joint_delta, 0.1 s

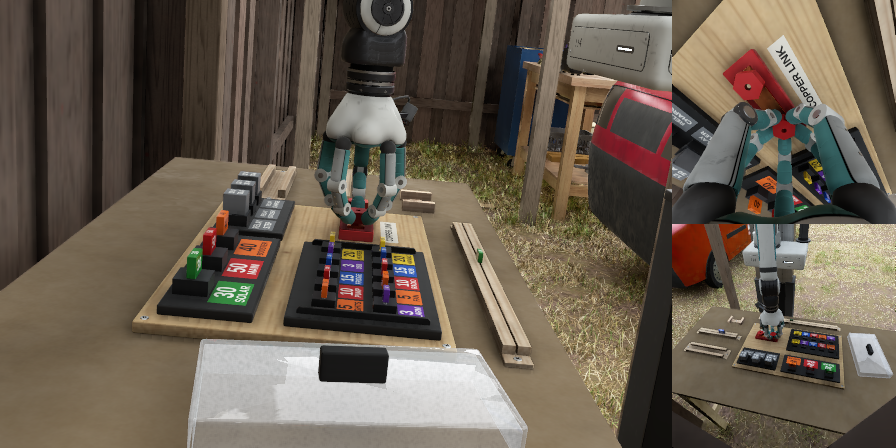R joints -15 39 123 0 18 -74, 464 109 906, 0 0 -100, 1 100 0, 23, tips 0 -18 146, 17 -6 146, 12 15 146, -12 18 146, -18 -6 146. Torso joints 814. Base. Camera 518 1090 1153, -3 -96 -26, -100 0 8

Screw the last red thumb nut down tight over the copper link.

R500499499500503771485t500510494i484506490m488486490r510484490l516506491 B500500500
